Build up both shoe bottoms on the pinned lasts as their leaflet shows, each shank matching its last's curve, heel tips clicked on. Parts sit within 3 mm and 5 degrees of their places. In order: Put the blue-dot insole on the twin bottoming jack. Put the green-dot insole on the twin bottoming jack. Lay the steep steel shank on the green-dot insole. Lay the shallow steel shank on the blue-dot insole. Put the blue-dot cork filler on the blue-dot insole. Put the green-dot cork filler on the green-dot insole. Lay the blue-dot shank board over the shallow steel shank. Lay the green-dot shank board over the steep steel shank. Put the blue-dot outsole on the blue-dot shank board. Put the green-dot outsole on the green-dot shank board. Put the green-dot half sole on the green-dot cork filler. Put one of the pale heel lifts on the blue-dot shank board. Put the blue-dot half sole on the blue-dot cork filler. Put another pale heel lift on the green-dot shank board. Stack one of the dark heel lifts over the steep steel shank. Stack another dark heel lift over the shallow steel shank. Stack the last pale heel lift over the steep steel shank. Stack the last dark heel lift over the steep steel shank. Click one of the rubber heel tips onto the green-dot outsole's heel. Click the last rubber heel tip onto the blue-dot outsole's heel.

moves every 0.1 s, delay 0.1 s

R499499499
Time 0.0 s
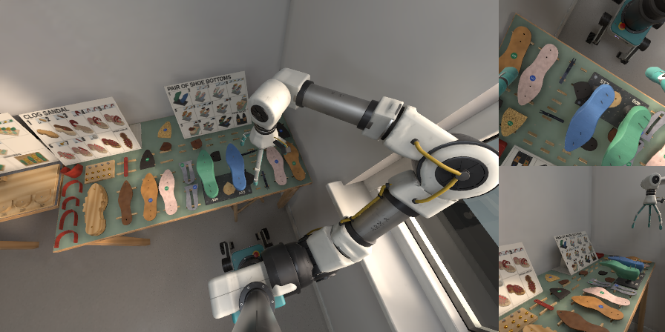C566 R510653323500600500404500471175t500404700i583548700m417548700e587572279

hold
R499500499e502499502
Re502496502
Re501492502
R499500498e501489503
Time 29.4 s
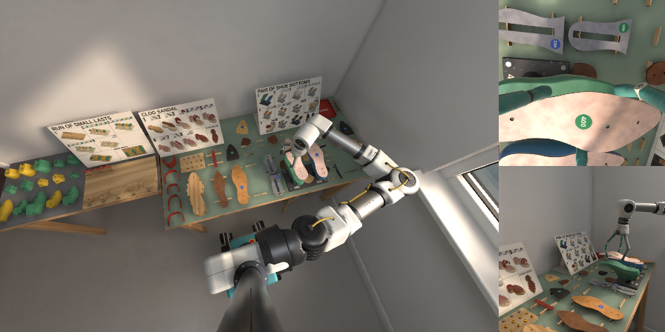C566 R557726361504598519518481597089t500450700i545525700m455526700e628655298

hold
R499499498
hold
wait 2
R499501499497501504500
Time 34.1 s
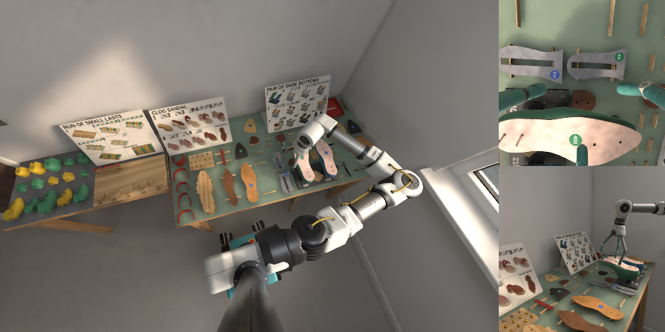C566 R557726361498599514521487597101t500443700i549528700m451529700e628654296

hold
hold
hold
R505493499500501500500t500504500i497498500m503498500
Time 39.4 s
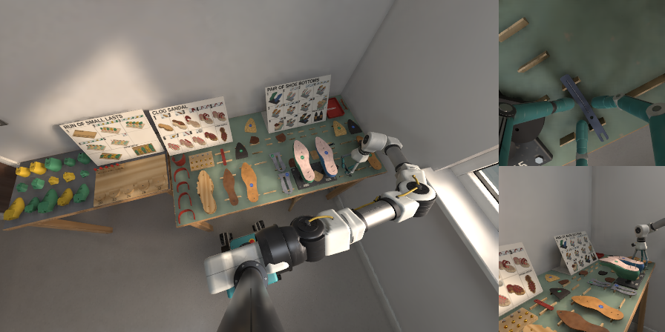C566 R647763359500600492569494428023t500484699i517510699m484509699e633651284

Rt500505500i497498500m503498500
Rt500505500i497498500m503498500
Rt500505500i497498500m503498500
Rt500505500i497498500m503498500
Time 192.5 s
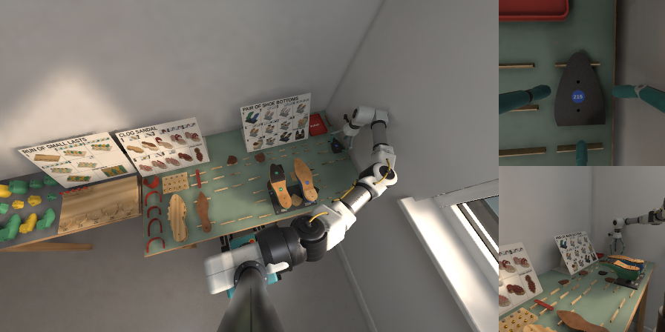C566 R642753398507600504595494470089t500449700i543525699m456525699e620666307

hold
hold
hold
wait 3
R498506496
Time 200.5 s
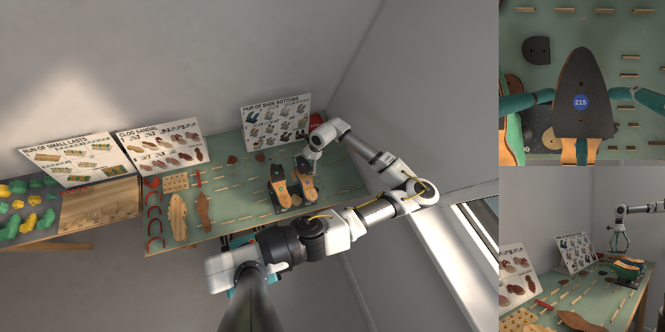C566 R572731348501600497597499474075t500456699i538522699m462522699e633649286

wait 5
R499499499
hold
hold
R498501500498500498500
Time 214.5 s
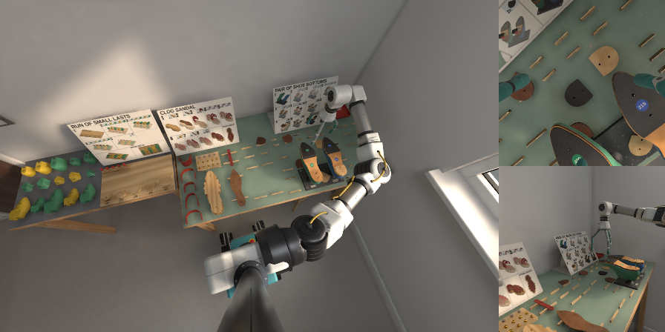C566 R600724401501600501554500416148t500420700i569540700m431540700e620666314

hold
hold
hold
hold
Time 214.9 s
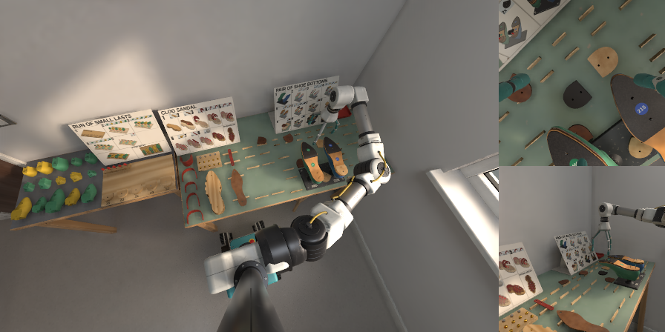C566 R599727400499600500554500416148t500420700i569540700m431540700e616666313

hold
hold
hold
hold
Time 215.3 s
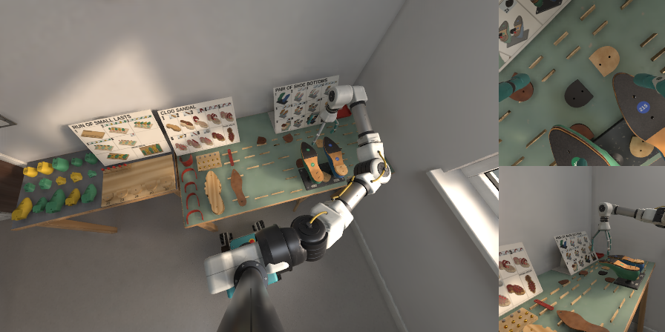C566 R598726400500600500554500416148t500420700i569540700m431540700e616666313

hold
R501494500t500503500i497498500m503498500 B500500500
R503492502500503500500t500509500i492496500m508495500
R510498508500512500500t500511500i490494500m510494500
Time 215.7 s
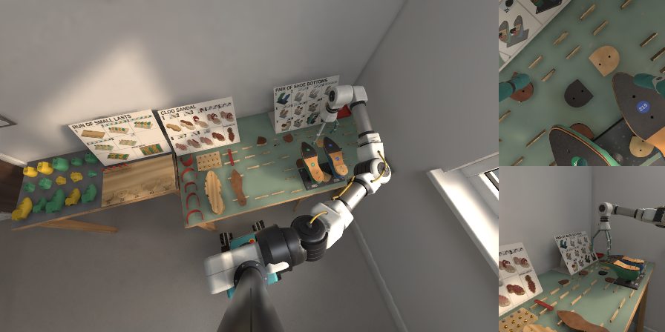C566 R598725400500600500554500416143t500422700i567539700m433539700e616666313

R517509513500524500500t500511500i490494500m510494500
R524518518500534500500t500511500i490494500m510494500
R526523520500541500500t500511500i490494500m510494500
R526523520500544500500t500511500i490494500m510494500
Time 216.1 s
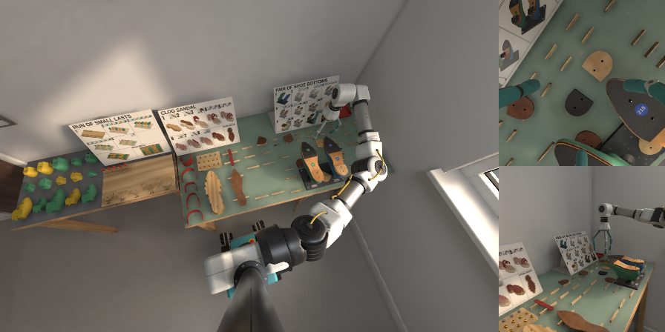C566 R604729406499600500527500404111t500438700i553531700m447531700e612667317

R524525519500543499500t500511500i490494500m510494500
R522532517501533499500t500512500i490494500m510494500
R518541513501521499500t500512500i490494500m510495500
R511543508t500503500i496498500m504498500
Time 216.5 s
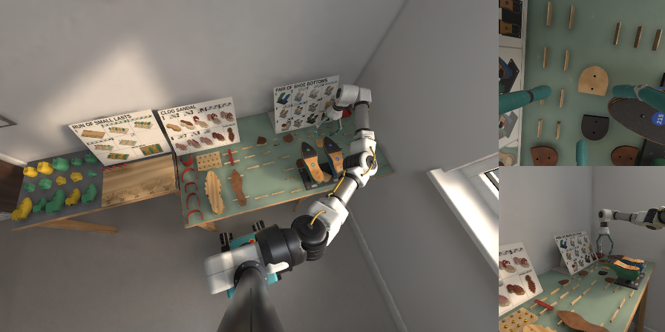C566 R613739413499600499480499402080t500454700i540523700m460523700e605669323

R505538502t500501500
R500524499t500502500i498499500m502499500
R499510498501500499500t500505499i496498499m504498499
Rt500502500i498499500m502499500
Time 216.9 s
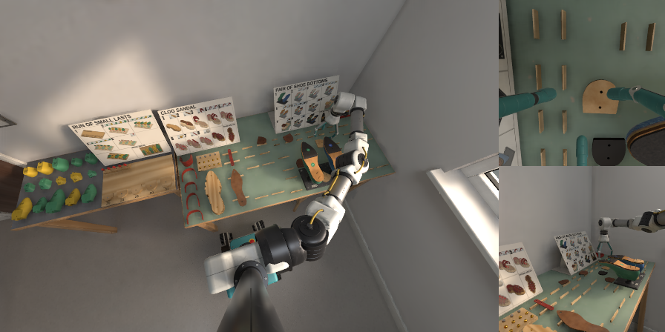C566 R615752414499600500475499403071t500458700i536521700m464521700e602673325

hold
hold
hold
hold
R499497497
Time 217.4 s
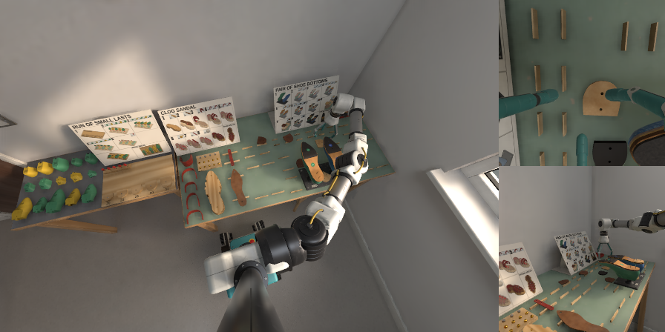C566 R615752414500600500475500403069t500459700i535520700m465520700e602673325

hold
hold
hold
R501506489
R503514481
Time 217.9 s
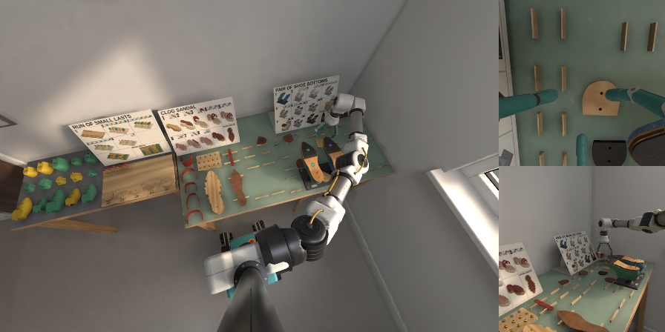C566 R615752414500600500475500403069t500459700i535520700m465520700e603673324

R505520477
R503521480
R501520486
R500518491
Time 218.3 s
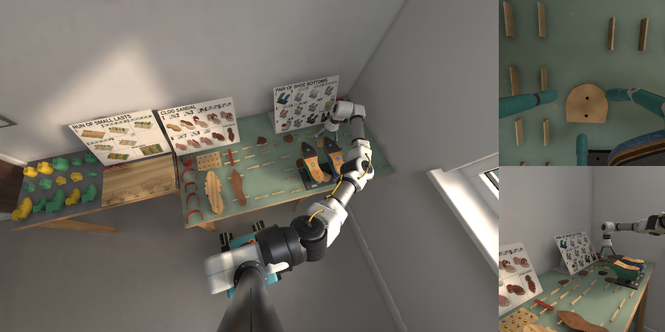C566 R617760407500600500475500403068t500459700i535520700m465520700e608677318

R500511495
hold
hold
Rt500503500i498499500m502498500
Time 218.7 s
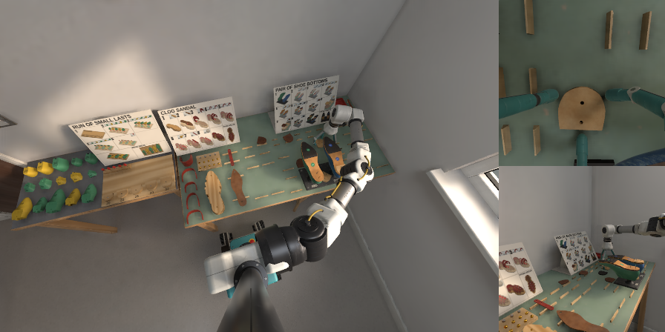C566 R617764406500600500475500403068t500459700i535520700m465520700e608678317

Rt500509500i493496500m507496500
Rt500512500i490494500m510494500
Rt500512500i489494500m511494500
Rt500502499i498499499m502499499
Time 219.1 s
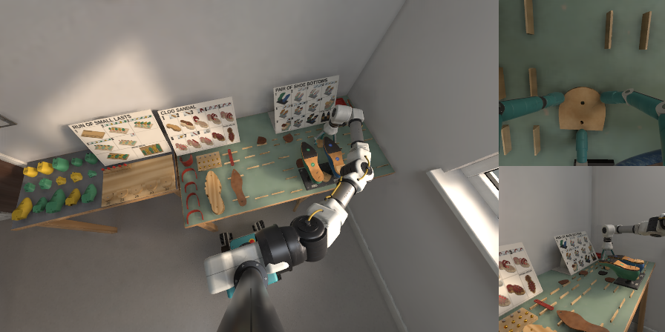C566 R617763407500600500475500403047t500471700i527515700m474515700e608678317

Rt500508498i490494498m509495498
hold
Ri491495498
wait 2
R499499498
R499498498
R499496498
R499494498
R499487500
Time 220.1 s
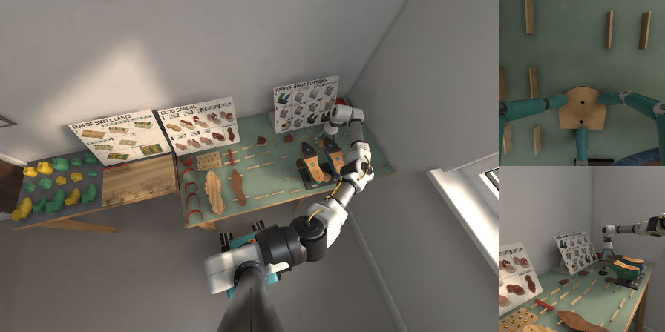C566 R617763406500600500475500403046t500473699i526515700m474515700e609678317

R498480504
R495470513
R493462520
R493450519
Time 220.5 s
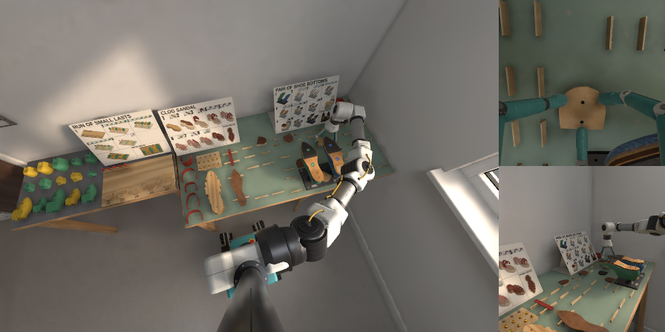C566 R616756410500600500475500403046t500473699i526515700m474515700e606674321

R495441511
R497435499
R496437489500502499500
R493449476500508500500
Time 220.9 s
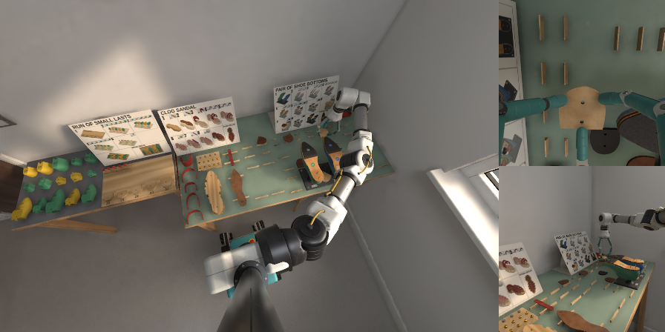C566 R615736413500600500475500403046t500473699i526515700m474515700e607666322

R489464463500515500500
R486481449500524500500
R484490440500532501500
R482496436499539501500
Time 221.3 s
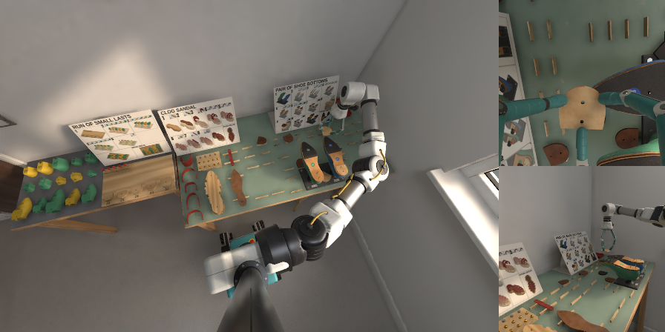C566 R611725401501600501456501410046t500473699i526515700m474515700e620664308

R481497434499542501500
R480498434499545501500
R480498434499546502500
R480498434499546502500
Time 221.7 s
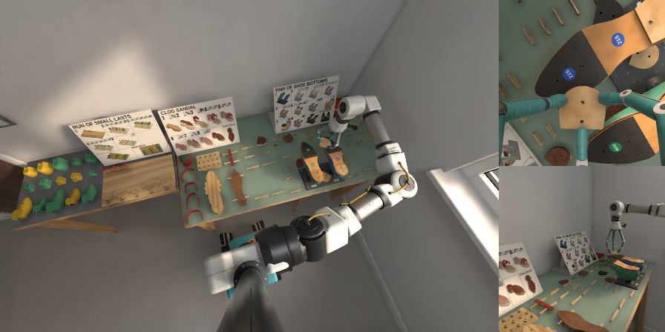C566 R605724378502600501418502443046t500473699i526515700m474515700e631652290

R480498434500545502500
R480498434500542502500
R481498435500539502500
R483498440499533502500
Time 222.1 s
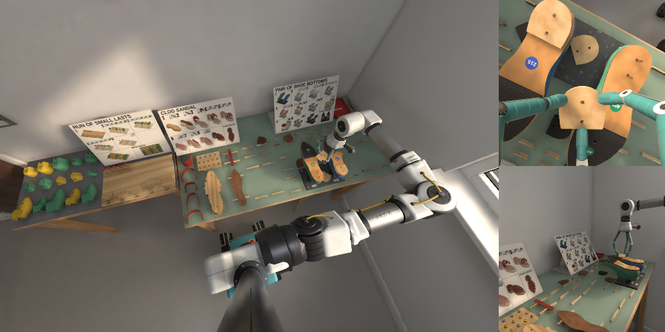C566 R598724356501600501400502493046t500473699i526515700m474515700e634632273

R485500448499527502500
R489505463499517501500
R493511478
R497510491
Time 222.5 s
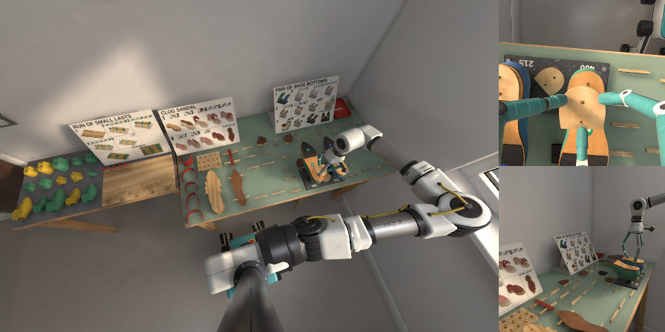C566 R594725340501600501403501522046t500473699i526515700m474515700e633622265

R499506497499500501500
hold
hold
hold
